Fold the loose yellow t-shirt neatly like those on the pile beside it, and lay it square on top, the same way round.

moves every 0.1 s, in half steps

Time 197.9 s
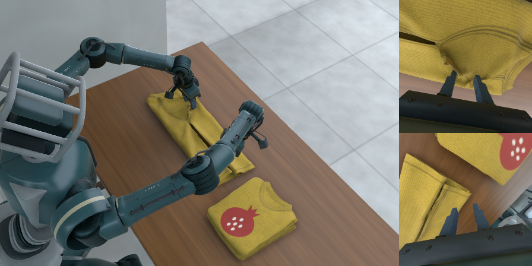C551 R530813471465591476487470405034e510753421 L504830554516598511443500582038e421766550

L525498518
L517488514501500499500
L512474511
L506456508
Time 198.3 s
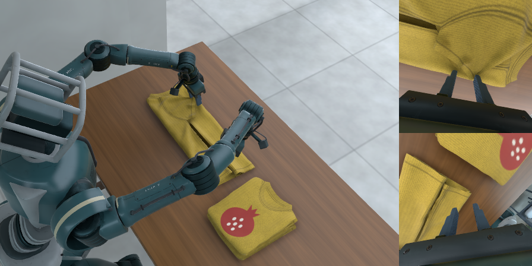C551 R530813471465591476487470405034e510753421 L508828557517598512443500582038e425766547

L502448507
L500464503
L499488501
hold
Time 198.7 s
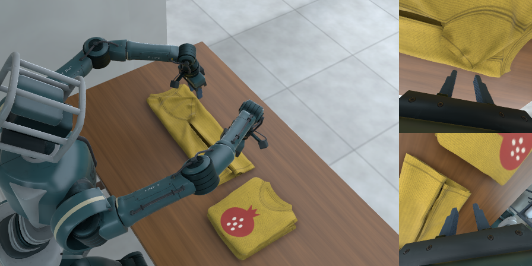C551 R530813471465591476487470405034e510753421 L509821558517598512443500582038e425763547

hold
hold
B501497500
B503491500
B504483500
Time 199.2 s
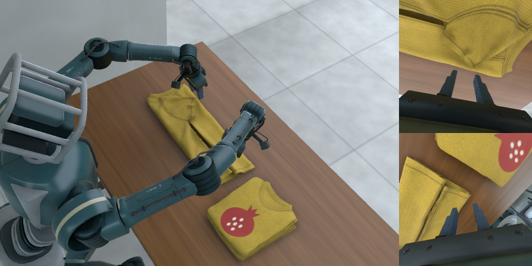C551 R532813470465591476487470405034e512753420 L510821557517598512443500582038e426762546

B506477500
R501500499 B508473500
B509469500
B509466501
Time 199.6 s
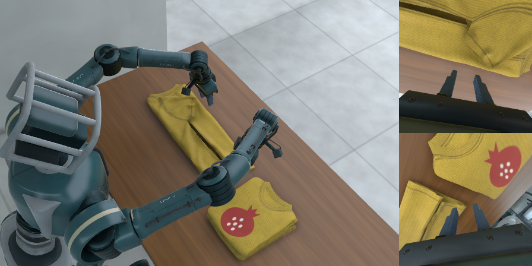C551 R542813462465591476487470405034e521753412 L520821549517598512443500582038e435762539

B509465501
B509466500
B509468500
B508472500
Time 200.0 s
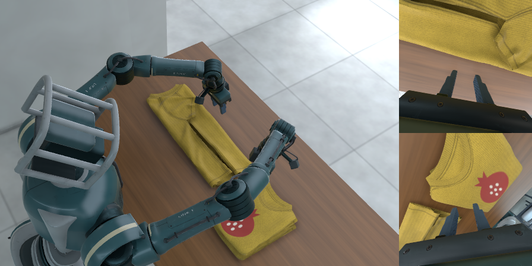C551 R553813452465591476488470405034e532753403 L531821539517598512443500582038e446762529

L500500500 B507476500
B505481500
B503488500
B502495500
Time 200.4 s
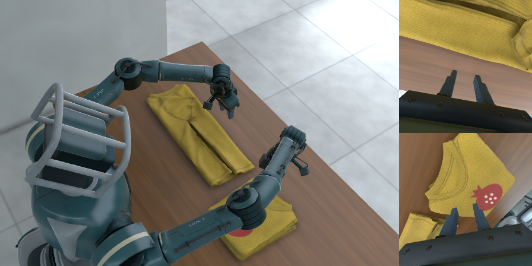C551 R559813447465591476488470405034e539753397 L537821534517598512443500582038e453762523

hold
hold
hold
hold
hold
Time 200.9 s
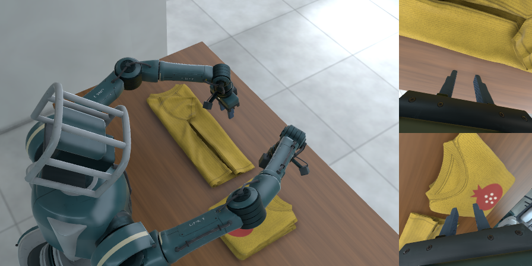C551 R559813448465591476488470405034e539753397 L537821534517598512443500582038e453762523

R490500502504492493500 L500496497496484499500
R479500505507486484503 L500492494490470499500
R475498507511482480500 L501488490490464499500
R476500508512482481500 L501490490490464499500
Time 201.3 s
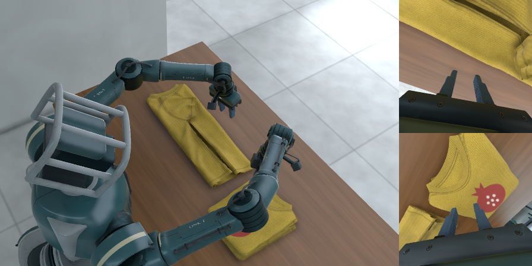C551 R555813449478595478495477403037e539749392 L537819533516598509427505568038e454762522

R478502506512482484500 L501492490491464497500
R478502506511482485500 L500494489491462497500
R476500508512482484500 L501494487491462497500
R478500506512482484500 L501494487493464496500
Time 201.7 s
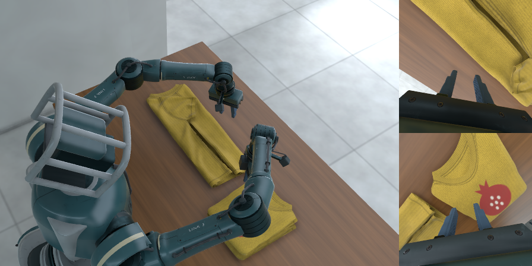C551 R550813450492599485506485401037e539744387 L538818530515599508411510545038e454761522

R478500506512482487500 L502494489493464496500
R479502508511484488500e495480485 L502494489493462496500
R480502506511484488500 L504496487493462496500
R480502506511484488503 L502496486494464497500
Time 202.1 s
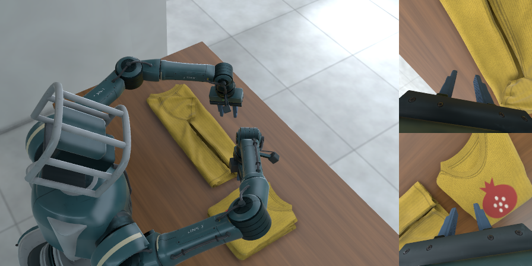C551 R545814451502600493518493402037e538740383 L538816528516598507403515518038e454760522

R480502509512484490500 L502496486494464497500
R480502509511484491500 L504496484496462496500
R482502508510484490500 L504496484496462496500
R483502509510486490500 L504496484496464496500
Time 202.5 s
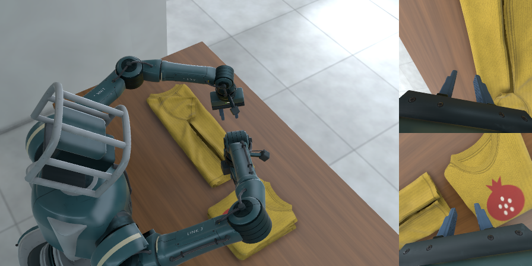C551 R541814453510599502529499404040e538738380 L539815524517598508402517490038e455759521

R483502509510486493500 L504498484494462497500
R483502509508488494500 L505500483494462497500
R486504509507488493500 L505500483496462496500
R486504509505490494500 L504498484496462496500
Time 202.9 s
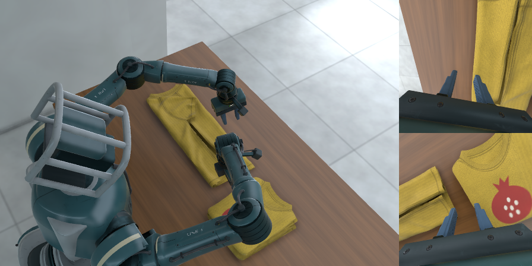C551 R538815455515598509538503408040e538737379 L540815521517598510409519462038e456759520

R486502512504490496500 L502498483497462497500
R486502512504492496500 L504500481497462497500
R488504510503492494500 L505502480496462499500
R489504512503494494500 L506500481494462497500
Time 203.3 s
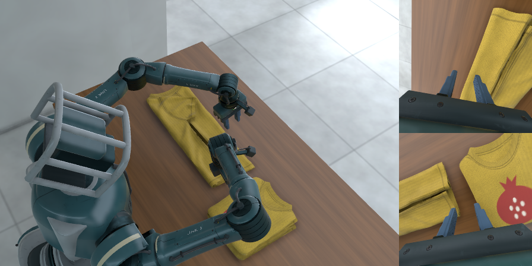C551 R535815458518598512544503410040e538737381 L541815517515598512424519438038e458758518

R489504512503494494500e492492512 L506500481496462496500
R489504512503494494500e492492512 L505502480497464497500e511490485
R489504512501494496500e495496511 L506504479496464499500
R489504512503494497500e498498511 L508502477494462497500
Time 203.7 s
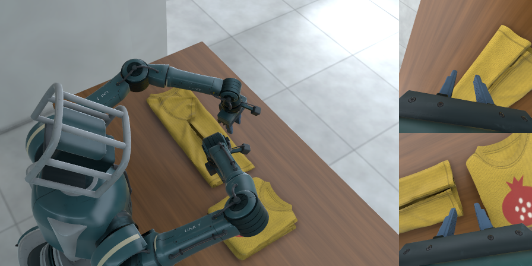C551 R532816460521597515548503412040e536736383 L542816512514598513445518419038e460756515

R489506512503494497500 L508506477494462497500
R490506510501494496500 L508506477496462499500
R490508510501494496500 L508506474496462499500
R489508512501494496500 L508506474496462496500
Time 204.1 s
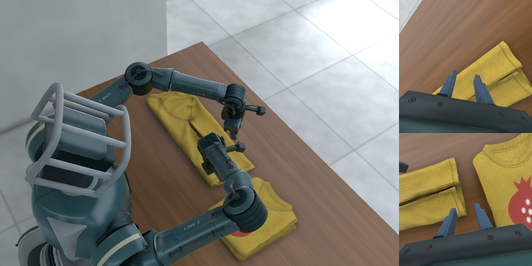C551 R530818463523596517552503414040e536736386 L544817507512598513471516406038e463756512

R489508512501494496500 L509508473496462496500
R489506512503496497500 L509508473494464497500
R490508510503496497500 L509508473493464496500
R492508512501496496500 L510508474494462495500
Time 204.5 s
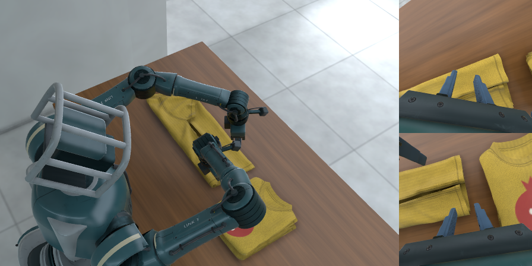C551 R528819465525595519555503416040e535736388 L546818502511599512498512401038e466757508

R492508512501496496500 L510508471494462495500
R492508512 L512510470496464496500
R490510510500498497500 L512510470494464495500
R492508512500498497500 L510510469494462495500
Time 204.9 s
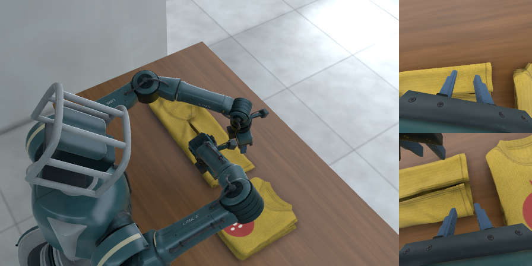C551 R526821467527594520556502417040e534736392 L548821495512599511526508404038e469758505

R490510510500498497500 L510510469494462495500
R492510512 L512512467493464493500
R493510510499500499500 L513514468493464493500
R493508510499500499500 L512512470493466493500
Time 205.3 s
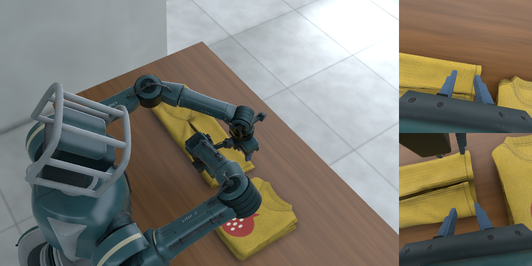C551 R524823470528594520557500418040e533737396 L551823488513599510552502414038e471760501

R495504506 L506508481497480494500
L503502494500494497500
hold
hold
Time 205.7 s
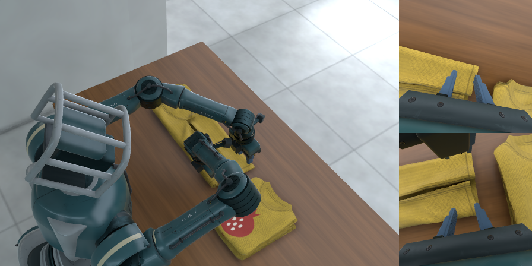C551 R524824470528594520557500418040e533738397 L551824487514598510557500418038e472760500

R501516499496502504500 L497514503500502500503
R500528497493504510503e505516510 L495528506501504501504
R500532497495504511500 L495532509501506501500
R500526497497504509500 L497526506
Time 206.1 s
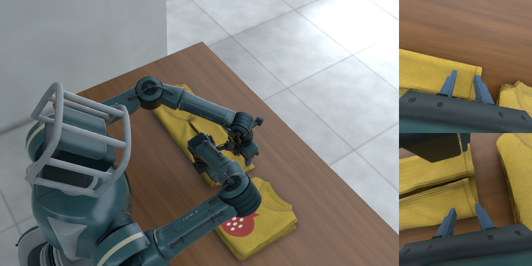C551 R524828470523596516555501417043e534740398 L551828488514598510555501416038e471762501

R500522497 L499522504
R500518500499500501497 L499518501
R500514500499500501496 L500514500
R500512500 L500512500
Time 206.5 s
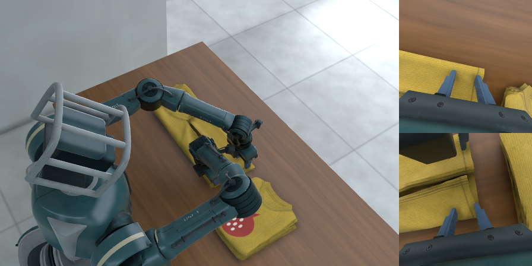C551 R524832470521597515554501416039e535743399 L550833488514598510554501416042e471764502

R500506500500500500503
hold
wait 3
R500504500 L500504500
R500506500500500500496 L500506500500500500495
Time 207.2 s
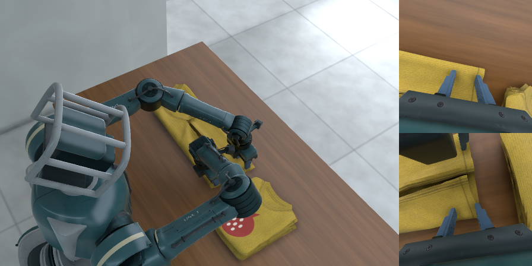C551 R524833470521597515554501416042e535743399 L550833488514598510554501416042e471764502

R499506501 L500506503
R499504504500500500493 L497504506500500500495
R497504506 L497504506
R496504504500500500495 L497504506500500503495
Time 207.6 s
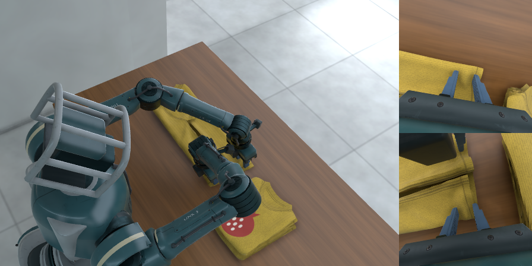C551 R524833470522597515554501416032e534743400 L550833489515598510554500416033e471764503

R496504504 L497504506
R497504506500500500495 L497506506500500500495
R496504507 L496504507
R495504506500500500495 L496504507500500500495
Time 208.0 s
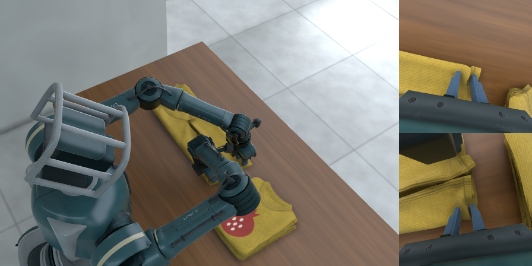C551 R523833471522596515554501416023e534744401 L549833490515598510554500416023e471764504

R496504504
R496504504499500501495 L496504504501500501494
R497504506 L496504507
R497504506500500500493 L496504507500500500493
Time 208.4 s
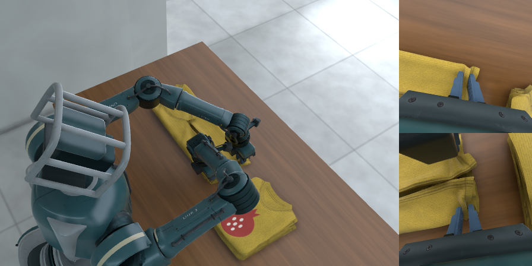C551 R522833472522597514554500416014e533744402 L549833491514598510554501416013e470764504

R496504504500500500493 L496504507500500500494
R496504504 L497504506
hold
R497504503
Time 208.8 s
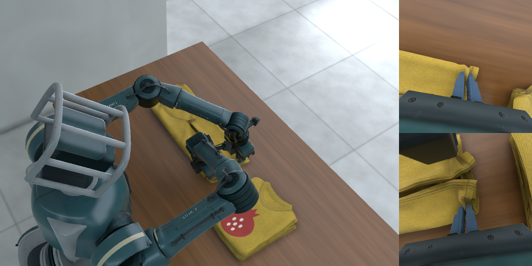C551 R522833473522597514554500416006e533744403 L548833492514598510554500416007e469764505

L499504504
hold
R499502501
hold
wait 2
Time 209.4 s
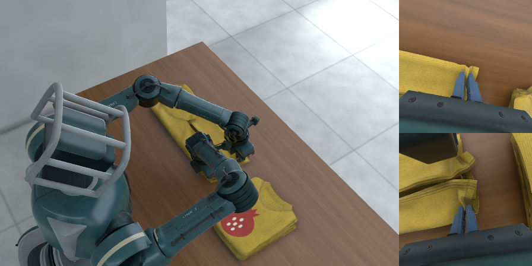C551 R522833473522597514554500416005e533744403 L548833492514598510554500416007e469764505

R499486501 L497486503
R497470506e494482495 L497470506
R495460509e491478495 L497458509
R493458510e491480497 L495456511
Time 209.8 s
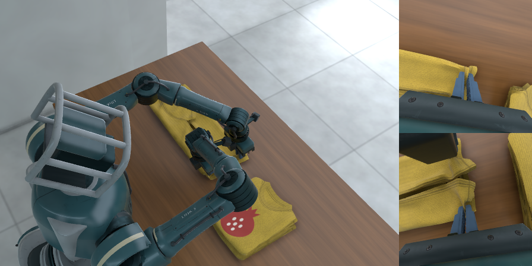C551 R521829474522597514554500416005e532741403 L548829493514598510554501416007e468761506

R492458512e491480497 L492458514
R491458516e490482502 L492456514
R488458519e486482506 L488456516
R487456523501500499500 L487454520
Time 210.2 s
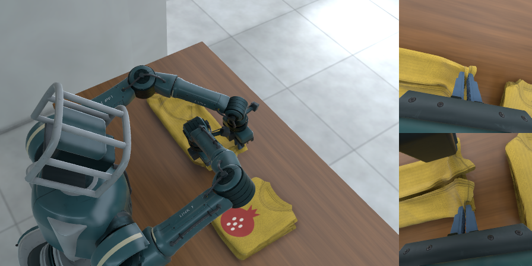C551 R519820477522597514554500416005e530738403 L546819496514598510554501416007e465756509

R484454526 L485456525501500499500
R481454529 L484454529
R478454532501500499500 L480454530501502499500
R476454535 L478452532501500499500
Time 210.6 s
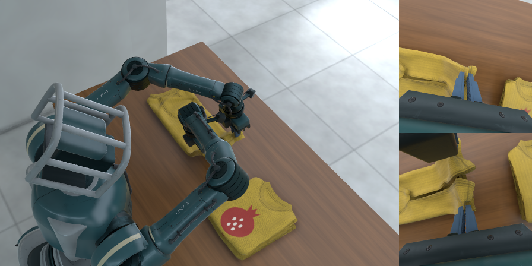C551 R516810483522596515554501416005e525735407 L543810501515598511554501416007e460751513

R473452538501500499500 L479452535503500497500
R474454536503500497500 L479454535
R484472523 L484472523
R495490509 L495490509
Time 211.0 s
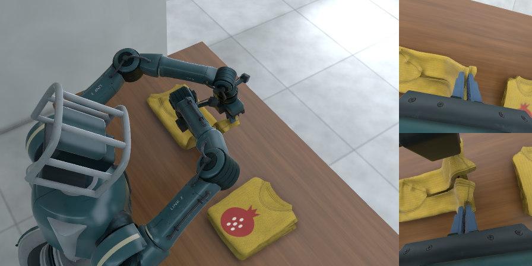C551 R511800491524596517554501416005e520732412 L538800508517598512554501416007e455747516

hold
hold
hold
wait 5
B500501500
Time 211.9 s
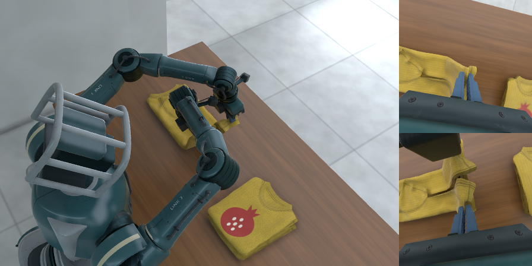C551 R510799491524596517554501416005e520732412 L538799509517598512554501416007e455747516

B500505500
B500510500
B500515500
B500519500
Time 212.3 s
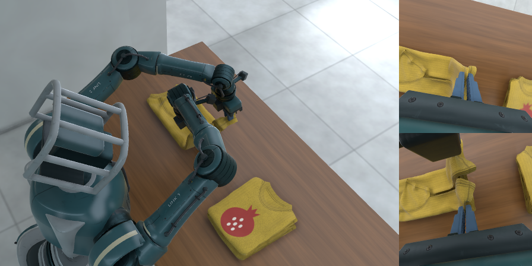C551 R509799493524596517554501416005e518732415 L536799511517598512554501416007e453747519

B500523500
B500527500
B500530501
B500533501
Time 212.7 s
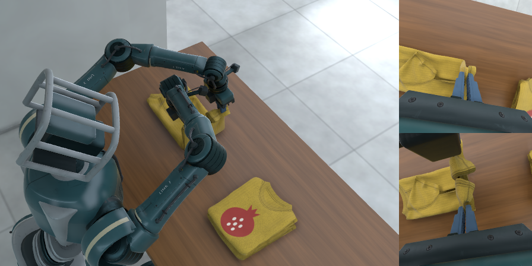C551 R502799503524596517554501416005e512732424 L529799521517598512554501416007e447747529

B500535500
B500536500
B500537500
B500538500
